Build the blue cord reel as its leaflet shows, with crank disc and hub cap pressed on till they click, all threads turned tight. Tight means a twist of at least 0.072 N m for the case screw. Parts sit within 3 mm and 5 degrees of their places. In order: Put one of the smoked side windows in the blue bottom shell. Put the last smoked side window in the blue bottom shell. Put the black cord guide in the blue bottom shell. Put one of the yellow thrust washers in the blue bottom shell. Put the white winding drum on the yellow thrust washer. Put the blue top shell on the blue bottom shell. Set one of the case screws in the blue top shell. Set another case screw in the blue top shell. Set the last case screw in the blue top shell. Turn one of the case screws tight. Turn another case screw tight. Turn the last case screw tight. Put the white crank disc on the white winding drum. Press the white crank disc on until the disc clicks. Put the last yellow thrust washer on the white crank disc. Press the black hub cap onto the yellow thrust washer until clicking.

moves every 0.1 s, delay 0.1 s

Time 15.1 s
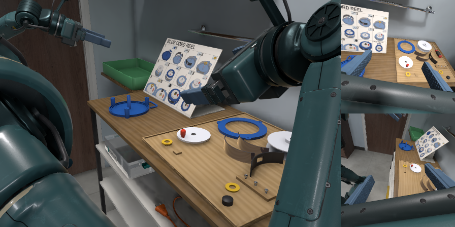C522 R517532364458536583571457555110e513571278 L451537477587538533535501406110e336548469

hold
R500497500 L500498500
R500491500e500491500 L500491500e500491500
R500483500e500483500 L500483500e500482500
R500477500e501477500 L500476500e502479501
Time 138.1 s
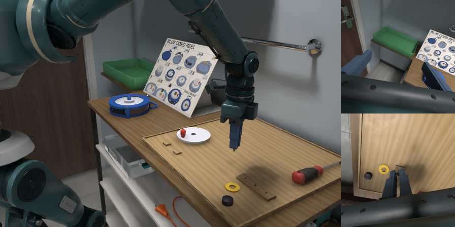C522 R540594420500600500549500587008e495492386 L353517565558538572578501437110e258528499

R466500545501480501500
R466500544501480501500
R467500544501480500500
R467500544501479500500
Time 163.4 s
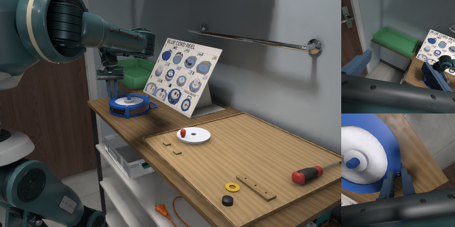C522 R437608554500600500400500494016e476541493 L353517565558538572578501437110e258528499

R500500500500501500484
hold
R500500500500500500500
hold
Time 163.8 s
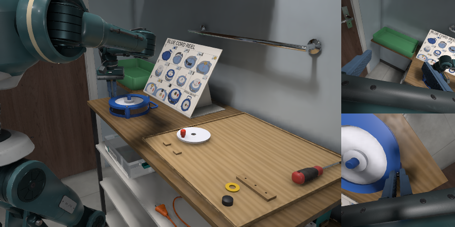C522 R437608554500600500400500495008e476541493 L353517565558538572578501437110e258528499

R500500500500504500500
R500500500500524501500
R500500500500546501500e498509498
R500500500500557501500
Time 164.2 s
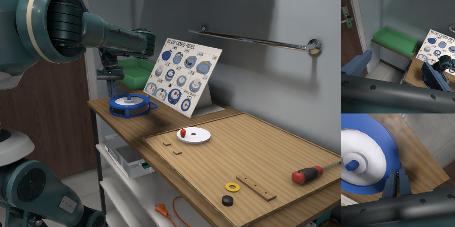C522 R437608554500600500402500518007e476543493 L353517565558538572578501437110e258528499

R500500500501558501500
R500500500501559501500
R500500500501560502500
R500500500501560502500
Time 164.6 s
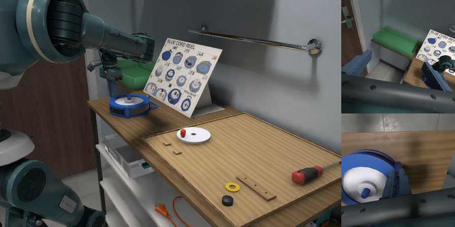C522 R437608554500600500440500580007e476545492 L353517565558538572578501437110e258528499

R500500500501559502500
R500500500500559501500
R500500500500559501500
R500500500501560501500
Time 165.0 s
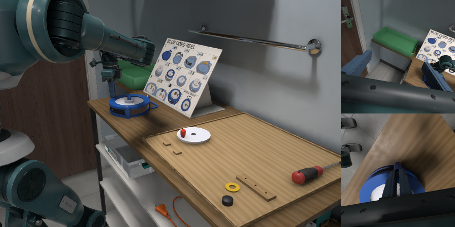C522 R437608554500600500522500598008e475547491 L353517565558538572578501437110e258528499

R500500500501560501500
R499500500501559501500
R499500500500559501500
R499500500500559502500
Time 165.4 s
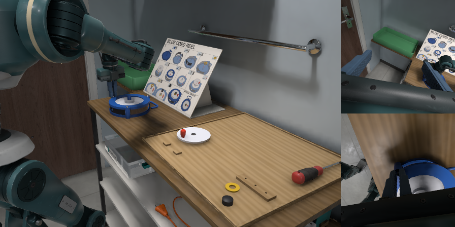C522 R437608554500600500593499537007e474551490 L353517565558538572578501437110e258528499

R500500500501559502500
R500500500501559501500
R500501500500560501500e493513497
R500501500500559502500
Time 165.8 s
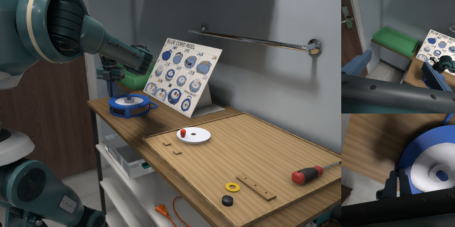C522 R437608554500600500588500453007e472555489 L353517565558538572578501437110e258528499

R500500500500559502500
R499500500500559501500
R499500500500559501500
R499500500501559501500
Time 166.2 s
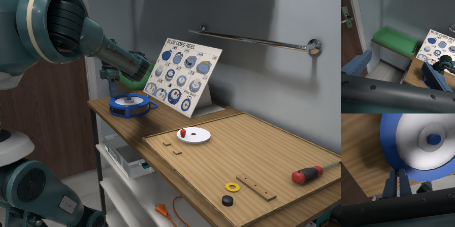C522 R437608554500600500522500402007e469560488 L353517565558538572578501437110e258528499

R500500500501555501500
R500500500500535501500
hold
R500500500500502500500
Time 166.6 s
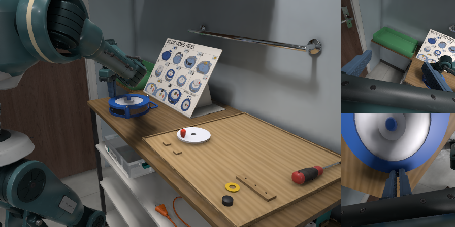C522 R437608554500600500461500408007e467562487 L353517565558538572578501437110e258528499

hold
hold
R500500500500500500510
R500500500500500500509
hold
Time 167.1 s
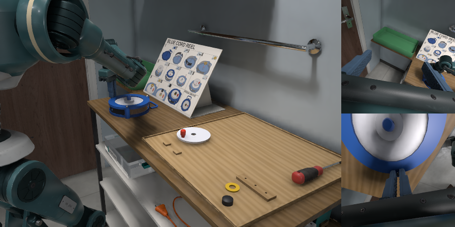C522 R437608554500600500459500409008e467562487 L353517565558538572578501437110e258528499

hold
R500500500500496500500
R500500500500478500500
R500499500500458499500
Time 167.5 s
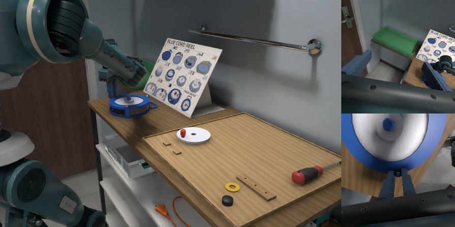C522 R437608554500600500461500408016e467562487 L353517565558538572578501437110e258528499

R500498500500448499500
R500499500500446499500
R501499500500446499500e505493502
R500500500500445499500
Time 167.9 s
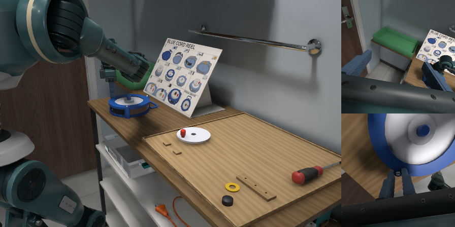C522 R437608554500600500528500404016e470558488 L353517565558538572578501437110e258528499

R500500500500445499500
R501500500500445498500
R500500500500445499500
R500500500499445499500
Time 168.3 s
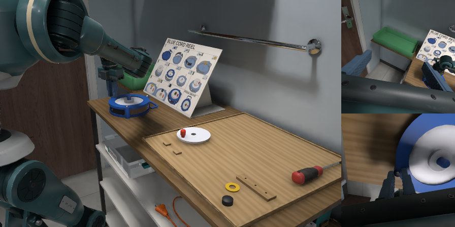C522 R437608554500600501593500463016e473554489 L353517565558538572578501437110e258528499

R500500500499446499500
R500500500500445499500
R500500500500445499500
R500500500500445499500
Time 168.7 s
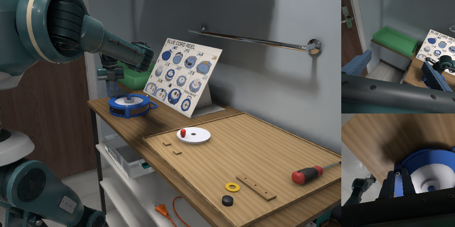C522 R437608554500600500595500531016e474551490 L353517565558538572578501437110e258528499

R500500500500446499500e502495501
R501500500500446499500
R500500500499445499500
R500500500499445499500
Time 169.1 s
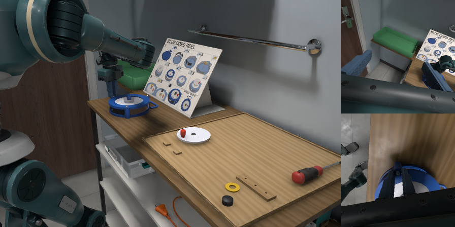C522 R437608554500600500545500589016e475548491 L353517565558538572578501437110e258528499

R500500500500446499500
R500500500500446499500
R500500500500445499500
R500500500500445499500
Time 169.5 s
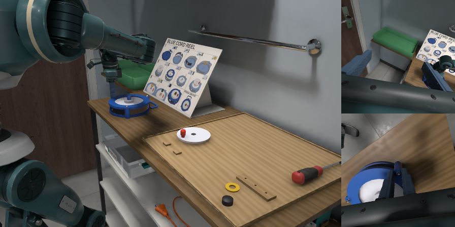C522 R437608554500600500468500595016e476545492 L353517565558538572578501437110e258528499

R501501500500445499500
R501500500499445498500e499498501
R500500500499445498500
R499501500499449499500
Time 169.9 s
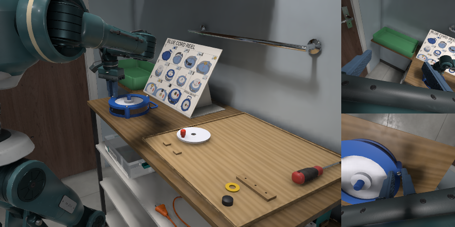C522 R437608554500600500406500533016e476543493 L353517565558538572578501437110e258527499

R500500500500467499500
R500500500500488500500
hold
hold
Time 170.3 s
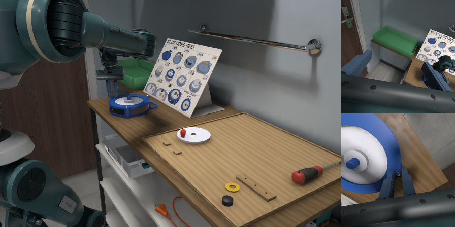C522 R437608554500600500400500494016e476542493 L353517565558538572578501437110e258527499

R500500500500501500484
hold
hold
hold
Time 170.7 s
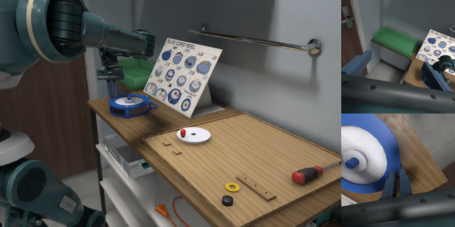C522 R437608554500600500400500495008e476542493 L353517565558538572578501437110e258527499

R500500500500504500500
R500500500500524500500
R500500500500545501500
R500500500501556501500
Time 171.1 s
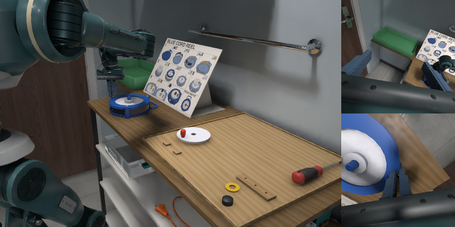C522 R437608554500600500400500509007e476542493 L353517565558538572578501437110e258527499

R500500500501559501500
R500500500501559502500
R500500500501559502500
R500500499500560502500
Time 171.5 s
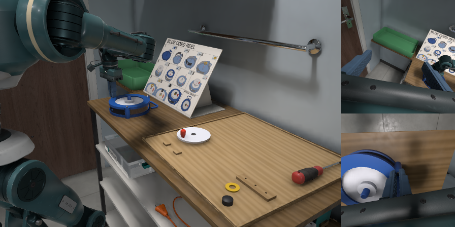C522 R437608554500600500440500580007e476544492 L353517565558538572578501437110e258527499

R500500499500559501500
R500500500500559501500
R500500500501559501500
R499500500501559501500
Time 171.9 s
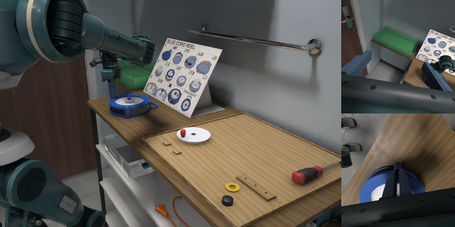C522 R437608554500600500533500594007e475548491 L353517565558538572578501437110e258527499

R499500500501558501500
R499500500500559502500e496511497
R500500500500559502500
R500500500500559501500
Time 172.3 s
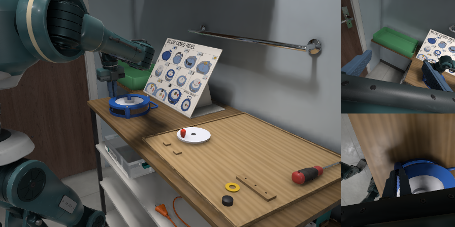C522 R437608554500600500588500547007e474550490 L353517565558538572578501437110e258527499

R500500500501560501500
R500500500501559501500
R499500500500559501500
R499500500500559502500
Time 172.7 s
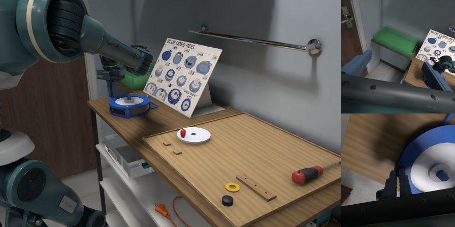C522 R437608554500600501593500463007e473554489 L353517565558538572578501437110e258527499

R499500500501560502500
R500500500501560501500
R500500500500560501500
R500500500500560502500e490513497
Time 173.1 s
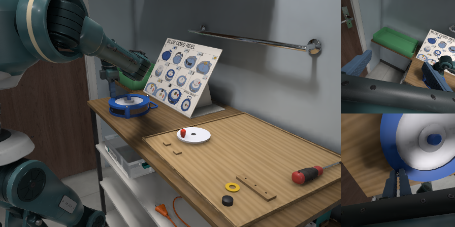C522 R437608554501600500522500402007e469559488 L353517565558538572578501437110e258527499

R499500500500555502500
R500500499500536501500
R500500500
hold
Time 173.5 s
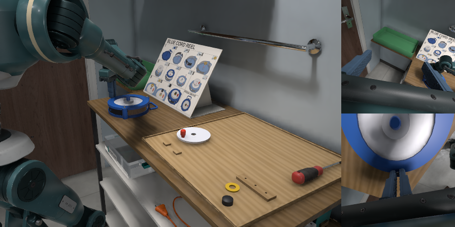C522 R437608554500600500461500408008e467562487 L353517565558538572578501437110e258527499

hold
R500500500500500500510
hold
hold
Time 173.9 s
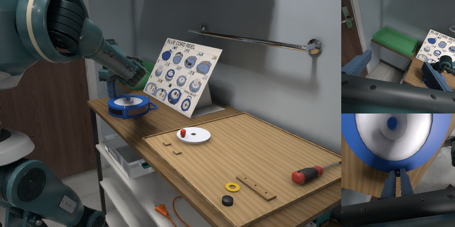C522 R437608554500600500459500409018e467563487 L353517565558538572578501437110e258527499

hold
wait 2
R500497500500491499500
R500494500500482499500
R500490500500473499500
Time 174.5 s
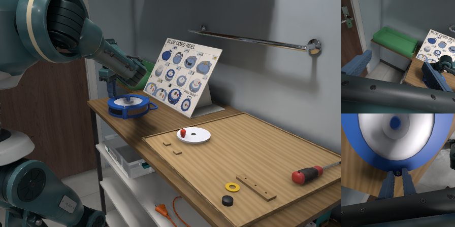C522 R437607554500600500467500405018e467562487 L353517565558538572578501437110e258528499

R500489500500469500500
R501491500500470500500
R502494500500474500500
R502495500500476499500
